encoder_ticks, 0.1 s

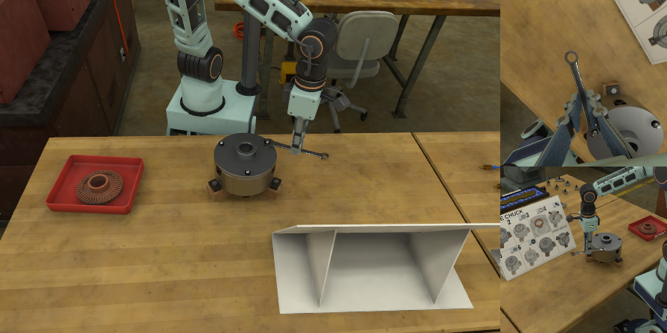R joints 16 21 79 109 -21 68 -9, 282 316 1002, -1 1 -100, 98 -17 -2, 13. Torso joints 273. Base. Camera 928 265 1583, -68 -7 -73, -16 99 6
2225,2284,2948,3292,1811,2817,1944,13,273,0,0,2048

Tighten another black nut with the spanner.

2231,2278,2964,3302,1803,2812,1920,0,274,0,0,2048
